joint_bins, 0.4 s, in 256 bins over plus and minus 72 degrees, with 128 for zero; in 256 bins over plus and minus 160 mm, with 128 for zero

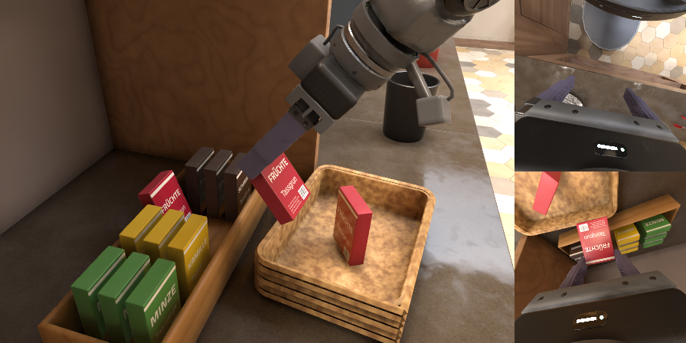R joints 106 -8 32 108 -33 28 48, 153 -755 165, -7 -62 -78, 99 -12 1, 61. L joints -66 20 -28 95 -7 80 40, 390 -30 228, 0 0 -100, 0 100 0, 110. Torso joints 565. Camera 563 -631 398, -81 -27 -52, -31 95 0

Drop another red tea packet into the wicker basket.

131 122 131 141 123 122 139 136 128 128 128 128 128 128 128 255 128
